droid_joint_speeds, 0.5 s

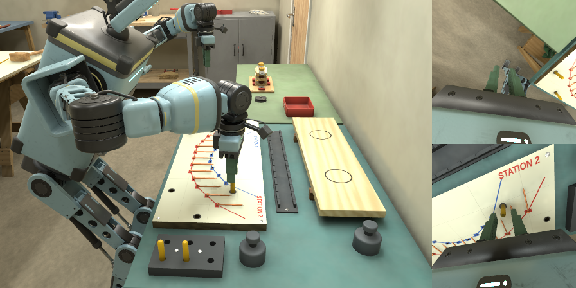R joints 136 60 -105 105 -83 87 -129, 498 -337 918, 0 0 -100, -12 -99 0, 30. L joints 139 81 -84 126 108 -108 68, 362 379 1023, -1 0 -100, 34 -94 0, 21. Torso joints 366. Base. Camera 531 -1129 1406, -8 89 -45, 100 8 -2

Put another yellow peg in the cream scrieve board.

[0.20, 0.38, -0.02, -0.01, 0.02, 0.21, -0.15, 0.72, 0.01, 0.00, 0.00, 0.00, 0.00, -0.01, 0.00, 0.81, -0.003, 0.000, 0.000, 0.000]
